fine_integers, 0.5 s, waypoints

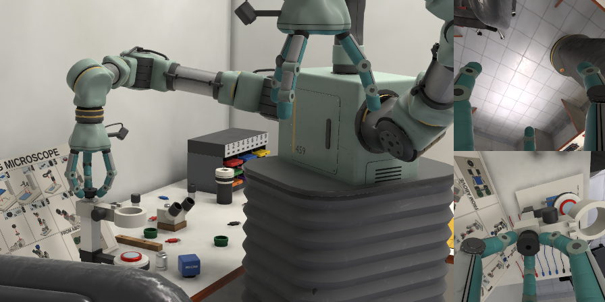R 501 -268 225, 2 0 -100, 23 97 1, 34, tips 0 -28 146, 20 12 147, -20 12 148. L 426 421 505, -1 0 -100, 0 -100 0, 142, tips 0 82 147, 71 -41 147, -71 -41 147. Base. Camera 998 1191 638, -49 -85 -21, -87 50 2
50082,-26845,22539,3649,30979,82,3391,0,-2831,14605,2034,1234,14709,-1960,1161,14782,42641,42089,50527,-31394,-3,152,14210,0,8200,14657,7108,-4106,14653,-7106,-4105,14654,0,0,0

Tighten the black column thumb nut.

50034,-27129,22458,-13086,28584,-82,4714,0,-3065,14607,2706,1559,14678,-2793,1584,14670,42608,41980,50576,-31375,-2,154,14210,0,8202,14656,7109,-4106,14653,-7108,-4106,14653,2,-1,-3
